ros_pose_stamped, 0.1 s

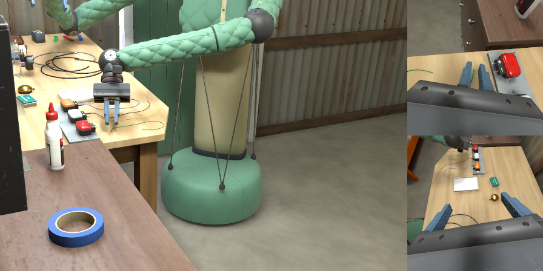R 612 -520 280, 60 48 -63, 72 -67 18, 110. L 1016 -95 39, 70 29 -66, 38 -93 0, 16. Camera 2383 536 668, -89 -22 -41, -26 96 5
right_pose: {position: {x: 0.6125, y: -0.5200, z: 0.2803}, orientation: {x: -0.814, y: -0.394, z: -0.417, w: 0.094}}
right_gripper: {position: 0.1100}
left_pose: {position: {x: 1.0161, y: -0.0949, z: 0.0391}, orientation: {x: -0.893, y: -0.175, z: -0.407, w: 0.081}}
left_gripper: {position: 0.0162}

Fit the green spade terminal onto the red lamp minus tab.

right_pose: {position: {x: 0.6127, y: -0.5201, z: 0.2803}, orientation: {x: -0.813, y: -0.394, z: -0.417, w: 0.094}}
left_pose: {position: {x: 1.0175, y: -0.0957, z: 0.0228}, orientation: {x: -0.894, y: -0.170, z: -0.406, w: 0.080}}
